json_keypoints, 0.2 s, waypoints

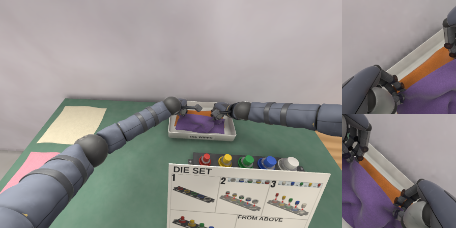R 641 -226 59, 9 10 -99, 98 17 10, 0, tips 15 45 122, 23 55 126, 4 52 125, -13 49 122, -27 50 109. L 661 -66 65, 8 -15 -99, -97 21 -11, 0, tips 16 -49 121, 25 -57 126, 4 -55 124, -11 -47 120, -27 -52 110. Base. Head 0 48. Camera 129 0 663, 67 0 -74, 0 -100 0
{"right": {"points": [630.0, -237.8, 178.0, 630.8, -228.0, 58.0, 650.4, -224.6, 60.1], "thumb": [15.5, 45.3, 122.4], "index": [23.2, 55.4, 125.6], "middle": [4.3, 52.4, 124.5], "ring": [-12.8, 48.9, 122.0], "little": [-27.2, 50.5, 109.4]}, "left": {"points": [651.4, -48.7, 182.9, 650.9, -64.2, 63.5, 670.3, -68.3, 65.6], "thumb": [16.4, -48.6, 121.1], "index": [25.1, -57.2, 126.2], "middle": [4.2, -54.8, 124.4], "ring": [-11.5, -46.7, 119.7], "little": [-27.4, -52.4, 109.5]}, "base": [0.0, 0.0, 0.000], "head": [0.000, 0.839]}

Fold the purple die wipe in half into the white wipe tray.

{"right": {"points": [634.5, -238.9, 170.5, 638.5, -229.2, 50.6, 658.0, -225.7, 53.2], "thumb": [19.9, 76.5, 103.8], "index": [19.1, 34.5, 115.6], "middle": [4.9, 42.2, 119.6], "ring": [-12.7, 49.6, 121.8], "little": [-27.9, 50.5, 109.4]}, "left": {"points": [657.9, -48.9, 173.6, 659.3, -64.4, 54.2, 678.8, -68.5, 56.6], "thumb": [20.2, -75.9, 103.3], "index": [19.1, -34.7, 115.6], "middle": [4.2, -46.0, 120.2], "ring": [-11.5, -47.3, 119.9], "little": [-27.3, -52.4, 109.5]}}
